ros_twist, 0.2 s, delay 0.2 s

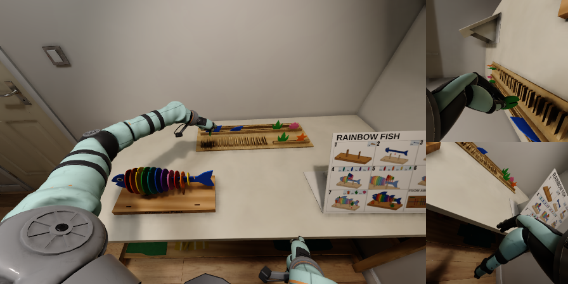R 322 -59 823, 0 0 -100, 100 0 0, 81, tips 13 -11 103, 18 88 105, 3 89 106. L 640 389 907, 57 15 -80, -31 95 -4, 1, tips 13 -33 105, 17 -46 105, 4 -47 105. Base. Head 30 37. Camera 124 45 1393, 62 40 -67, 50 -87 -5

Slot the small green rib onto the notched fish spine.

right_twist: {linear: {x: 0.000, y: 0.000, z: 0.000}, angular: {x: 0.00, y: 0.00, z: 0.00}}
right_gripper: {position: 0.081}
right_thumb: {thumb_x: 0.000, thumb_y: 0.000, thumb_z: 0.000}
right_index: {index_x: 0.000, index_y: 0.000, index_z: 0.000}
right_middle: {middle_x: 0.000, middle_y: 0.000, middle_z: 0.000}
left_twist: {linear: {x: -0.055, y: -0.075, z: 0.152}, angular: {x: 0.02, y: 0.01, z: -0.43}}
left_gripper: {position: 0.000}
left_thumb: {thumb_x: 0.000, thumb_y: 0.000, thumb_z: 0.000}
left_index: {index_x: 0.000, index_y: 0.000, index_z: 0.000}
left_middle: {middle_x: 0.000, middle_y: 0.000, middle_z: 0.000}
cmd_vel: {linear: {x: 0.000, y: 0.000}, angular: {z: 0.00}}
head: {pan: 0.00, tilt: 0.00}
